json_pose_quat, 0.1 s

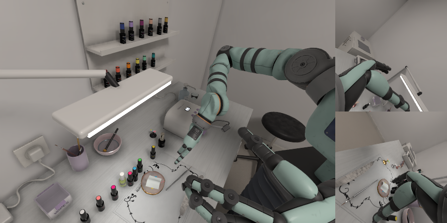R 380 -243 119, 16 -18 -97, 72 69 -1, 61, tips 13 -10 103, 13 89 104, 6 36 62. L 467 15 442, 52 -85 8, -85 -51 12, 81, tips 13 10 103, 18 -89 104, 3 -89 105. Camera 568 114 588, -23 -77 -60, -97 22 10
{"right": {"position": [0.380, -0.243, 0.119], "rotation": [0.111, 0.390, 0.913, -0.051], "gripper": 0.061, "thumb": [0.013, -0.010, 0.103], "index": [0.013, 0.089, 0.104], "middle": [0.006, 0.036, 0.062]}, "left": {"position": [0.467, 0.015, 0.442], "rotation": [0.399, 0.611, -0.297, 0.616], "gripper": 0.081, "thumb": [0.013, 0.010, 0.103], "index": [0.018, -0.089, 0.104], "middle": [0.003, -0.089, 0.105]}}

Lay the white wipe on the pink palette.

{"done": true}
